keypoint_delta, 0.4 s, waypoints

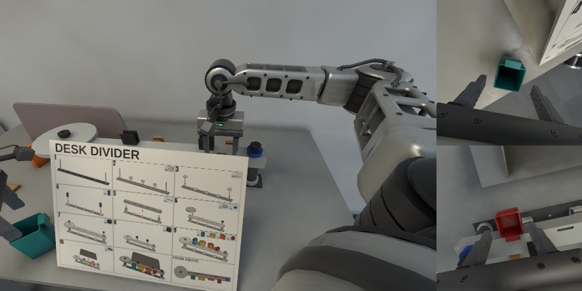R 7 337 397, 0 100 0, -99 0 11, 64. L -446 377 223, 0 100 0, 60 0 -80, 80. Base. Head -40 38. Camera 1250, 0 62 79, 100 0 0

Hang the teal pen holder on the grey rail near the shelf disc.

R500500500 L500552502 B500500500
